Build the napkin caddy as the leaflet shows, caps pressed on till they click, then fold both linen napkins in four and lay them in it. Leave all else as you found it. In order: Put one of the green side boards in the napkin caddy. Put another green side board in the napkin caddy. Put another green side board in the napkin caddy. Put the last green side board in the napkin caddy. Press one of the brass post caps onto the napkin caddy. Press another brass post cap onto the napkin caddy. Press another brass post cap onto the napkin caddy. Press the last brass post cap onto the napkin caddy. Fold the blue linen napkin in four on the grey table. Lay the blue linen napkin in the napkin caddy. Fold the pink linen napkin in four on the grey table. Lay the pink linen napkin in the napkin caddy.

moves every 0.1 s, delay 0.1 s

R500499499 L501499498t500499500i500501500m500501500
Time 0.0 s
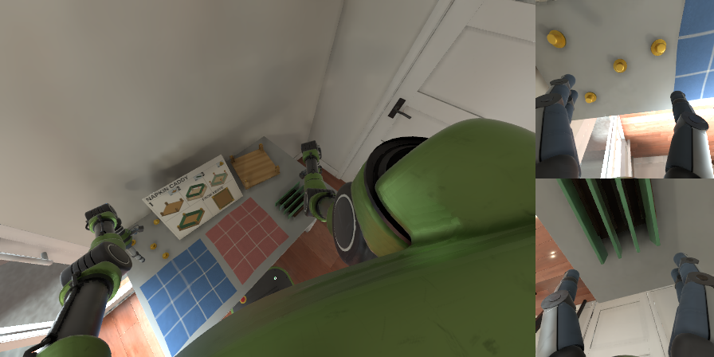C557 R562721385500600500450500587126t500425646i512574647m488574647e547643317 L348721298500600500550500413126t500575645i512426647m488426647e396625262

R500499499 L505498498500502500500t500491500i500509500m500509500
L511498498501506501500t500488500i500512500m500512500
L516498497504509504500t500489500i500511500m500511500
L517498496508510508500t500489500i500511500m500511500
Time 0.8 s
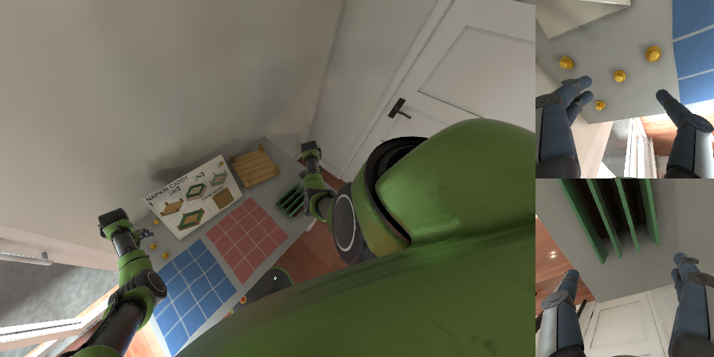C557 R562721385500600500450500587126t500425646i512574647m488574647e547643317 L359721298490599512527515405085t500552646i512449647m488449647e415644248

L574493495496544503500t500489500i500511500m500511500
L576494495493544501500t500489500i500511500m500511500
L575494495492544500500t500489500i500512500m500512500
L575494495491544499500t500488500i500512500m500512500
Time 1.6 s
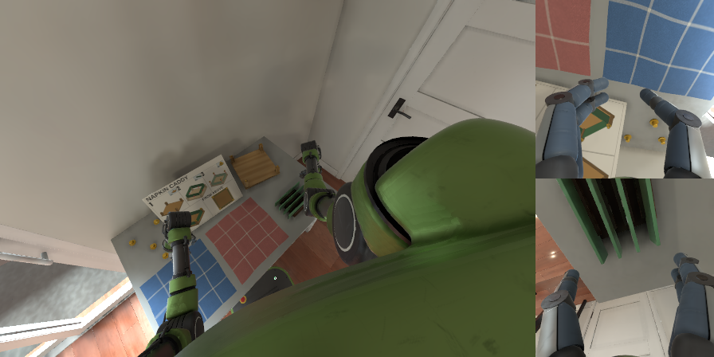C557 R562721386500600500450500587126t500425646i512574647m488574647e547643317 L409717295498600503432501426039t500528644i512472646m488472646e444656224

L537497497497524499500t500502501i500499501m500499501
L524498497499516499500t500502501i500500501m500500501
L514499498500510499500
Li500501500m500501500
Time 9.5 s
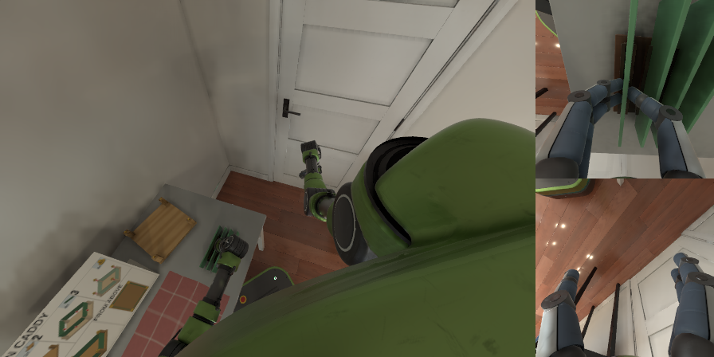C557 R561721386500600500450500587126t500425646i512574647m488574647e546643317 L454736294500600500405500531002t500510646i512491647m488491647e445656209

L497471499t500478487
L492462500
L477459504499499499500i500519491
L459461508498500499500
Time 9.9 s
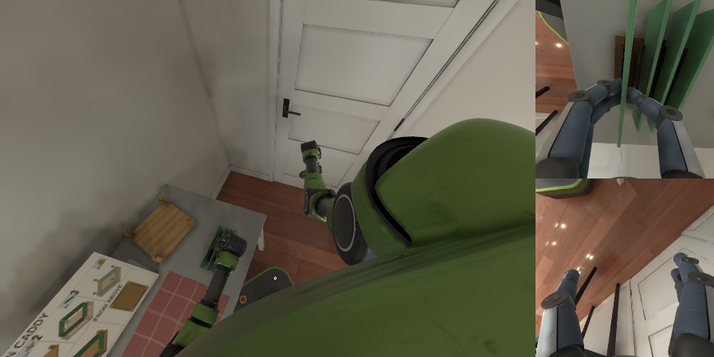C557 R561721386500600500450500587126t500425646i512574647m488574647e546643317 L452726294500600500405500532000t500508644i512491646m488492646e445656207

L443468513498501498500
L433475515498502498500
L428479516498503499500
L427481515497504499500
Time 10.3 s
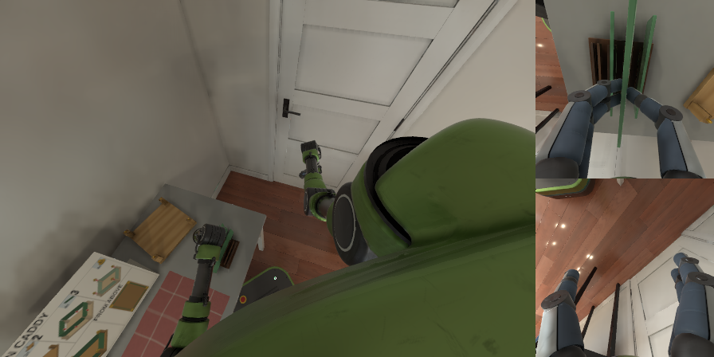C557 R561721386500600500450500587126t500425646i512574647m488574647e546643318 L434715299503600498405504532000t500508644i512491646m488492646e447656207

L427482516497506499500
L427482516498507499500
L426482516498509499500
L427483515498510499500
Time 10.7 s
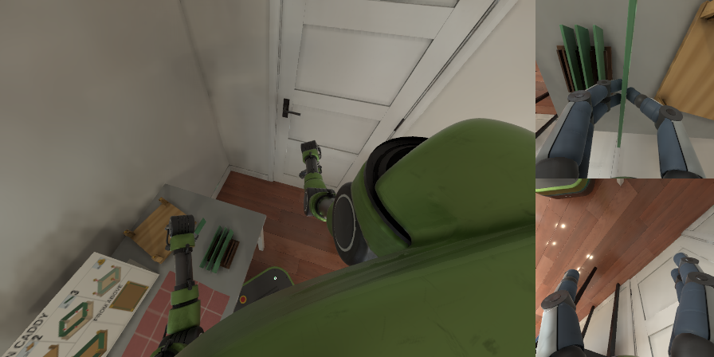C557 R561721386500600500450500587126t500425646i512574647m488574647e546643317 L409709304505600494408507539000t500508644i512491646m488492646e447656216

L431487515497511500500
L438493513498510500500
L453504510498508500500
L467515506499506500500
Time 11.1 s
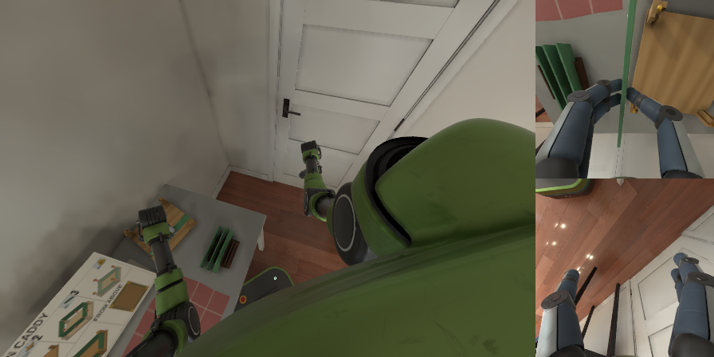C557 R562721385500600500450500587126t500425646i512574647m488574647e547643317 L386706309505599490413510549000t500508644i512491646m488492646e440655228

L483523502
L493526500
L498522499
L500516499
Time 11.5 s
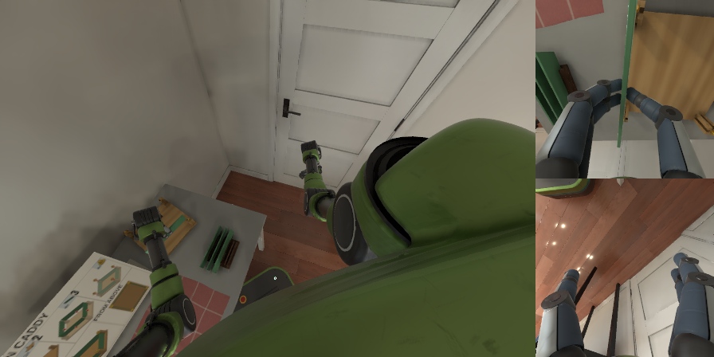C557 R562721385500600500450500587126t500425646i512574647m488574647e547643317 L380713310505599489415510552000t500508644i512491646m488492646e437654233

hold
hold
hold
hold
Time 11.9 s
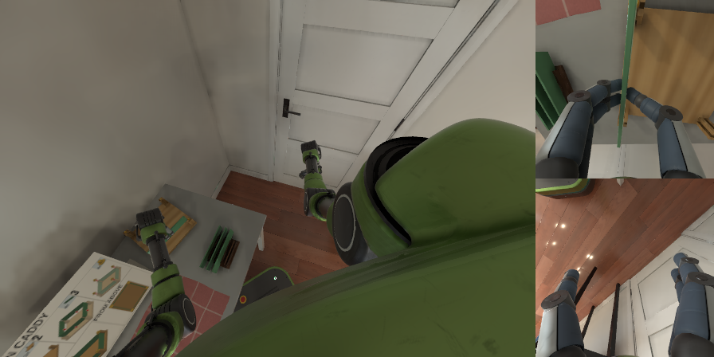C557 R562721385500600500450500587126t500425646i512574647m488574647e547643317 L380716310505599489415510552000t500508644i512491646m488492646e437654233

hold
L500502499499500501500
L500504499498500502500t500480489i500520490m500519490
L499505500498500502500
L499505500498500503500
L500506500498500502500
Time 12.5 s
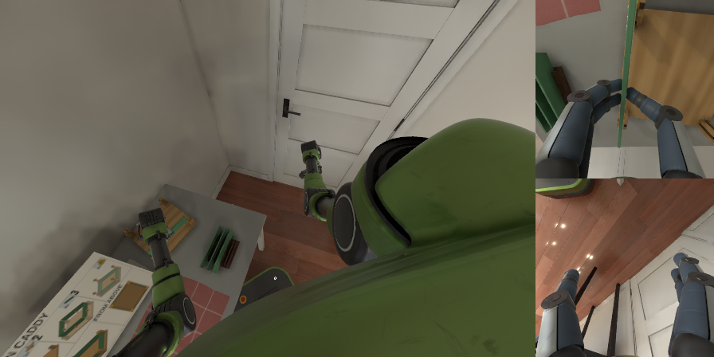C557 R562721385500600500450500587126t500425646i512574647m488574647e547643317 L380718310503599487415509552000t500508644i512492646m488492646e436654234

L501507500498500502500
L501505499
L501503499499501501500
L501501498500502500500
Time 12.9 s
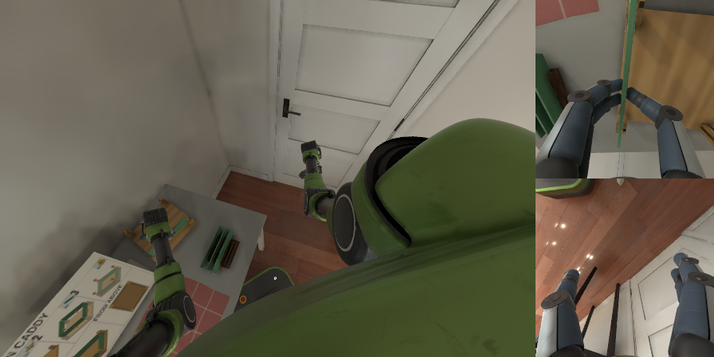C557 R562721385500600500450500587126t500425646i512574647m488574647e547643317 L380720311501599485415509552000t500509644i512492646m488492646e436653235

L502500498500502500500
L502500498500502500500
L502500498500502500500
L501502501
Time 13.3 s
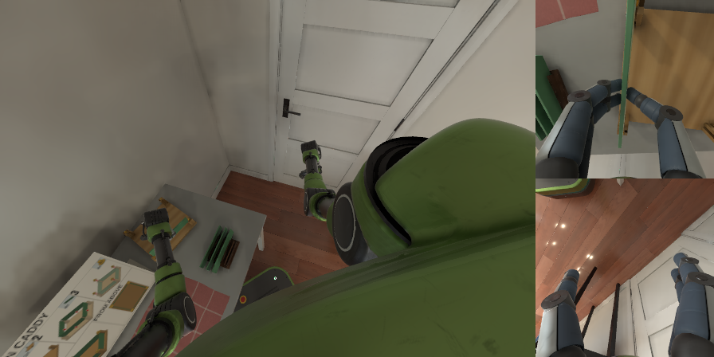C557 R562721385500600500450500587126t500425646i512574647m488574647e547643317 L381720311501599485416509554000t500509644i512492646m488492646e437653234

L500503503501500499500
L499505503503499498500
L498506501505499497500
L499506499506500496500
